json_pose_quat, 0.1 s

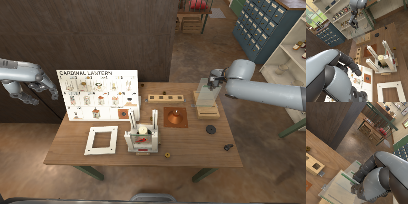R 623 -286 1074, 1 0 -100, 100 1 1, 0, tips 16 40 123, 24 53 125, 6 53 124, -13 42 57. L 386 331 1271, 0 0 -100, -50 86 0, 20, tips 17 -21 123, 26 -72 124, 6 -43 75, -13 -40 67. Base. Head 1 53. Camera 125 1 1600, 60 1 -80, 2 -100 0
{"right": {"position": [0.623, -0.286, 1.074], "rotation": [0.002, 0.704, 0.710, 0.001], "gripper": 0.000, "thumb": [0.016, 0.040, 0.123], "index": [0.024, 0.053, 0.125], "middle": [0.006, 0.053, 0.124], "ring": [-0.013, 0.042, 0.057]}, "left": {"position": [0.386, 0.331, 1.271], "rotation": [0.000, 0.261, -0.965, 0.000], "gripper": 0.020, "thumb": [0.017, -0.021, 0.123], "index": [0.026, -0.072, 0.124], "middle": [0.006, -0.043, 0.075], "ring": [-0.013, -0.040, 0.067]}, "base": [0.000, 0.000, 0.000], "head": [0.016, 0.921]}

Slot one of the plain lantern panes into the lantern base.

{"right": {"position": [0.604, -0.235, 1.103], "rotation": [0.005, 0.701, 0.713, 0.004], "thumb": [0.022, 0.076, 0.102], "index": [0.022, 0.032, 0.115], "middle": [0.006, 0.035, 0.113]}, "left": {"middle": [0.006, -0.044, 0.074], "ring": [-0.013, -0.040, 0.066]}}
